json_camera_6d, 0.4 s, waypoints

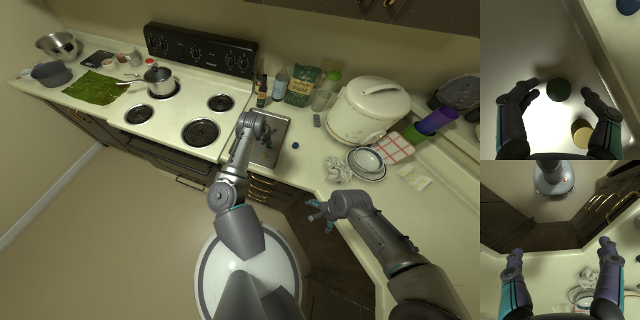R 252 180 517, 0 48 88, -40 -80 44, 83, tips 0 -50 96, 8 49 97, -8 49 97. L 162 -87 888, 32 24 92, 57 72 -39, 48, tips 0 30 96, 8 -29 97, -8 -29 97. Camera 765, 0 -48 -88
{"right": {"position": [0.252, 0.180, 0.517], "rotation": [-0.916, 0.353, -0.192, -0.402, -0.804, 0.438], "gripper": 0.083, "thumb": [0.000, -0.050, 0.096], "index": [0.008, 0.049, 0.097], "middle": [-0.008, 0.049, 0.097]}, "left": {"position": [0.162, -0.087, 0.888], "rotation": [0.755, -0.650, -0.091, 0.573, 0.720, -0.392], "gripper": 0.048, "thumb": [0.000, 0.030, 0.096], "index": [0.008, -0.029, 0.097], "middle": [-0.008, -0.029, 0.097]}}

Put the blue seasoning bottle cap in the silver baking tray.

{"right": {"position": [0.252, 0.180, 0.517], "rotation": [-0.916, 0.354, -0.192, -0.402, -0.804, 0.438], "gripper": 0.083, "thumb": [0.000, -0.050, 0.096], "index": [0.008, 0.049, 0.097], "middle": [-0.008, 0.049, 0.097]}, "left": {"position": [0.208, -0.103, 0.845], "rotation": [0.707, -0.692, -0.146, 0.608, 0.700, -0.375], "gripper": 0.050, "thumb": [0.000, 0.031, 0.096], "index": [0.008, -0.031, 0.097], "middle": [-0.008, -0.030, 0.097]}}
